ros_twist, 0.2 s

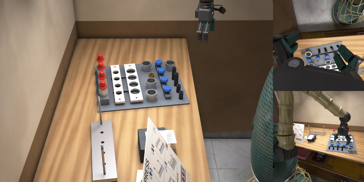R 490 -465 252, -8 0 -100, 1 100 0, 112. Base. Camera 200 1129 1088, 31 -75 -59, -93 -37 -2

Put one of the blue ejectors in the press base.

twist: {linear: {x: 0.058, y: 0.093, z: -0.123}, angular: {x: -0.06, y: 0.22, z: -0.04}}
gripper: {position: 0.112}
cmd_vel: {linear: {x: 0.000, y: 0.000}, angular: {z: 0.00}}
